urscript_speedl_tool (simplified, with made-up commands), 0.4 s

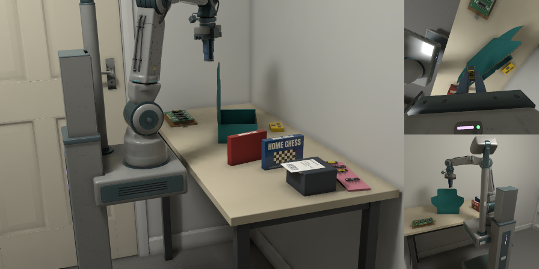R 18 301 1947, 1 100 -1, 68 0 74, 13. Base. Camera 635, -1 30 95, 100 3 0

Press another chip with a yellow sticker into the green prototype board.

speedl(in_tool([0.191, 0.059, 0.131, 0.00, 0.00, -0.84]), a=5)
rq_move(254)
set_base([0.000, 0.000, 0.000])
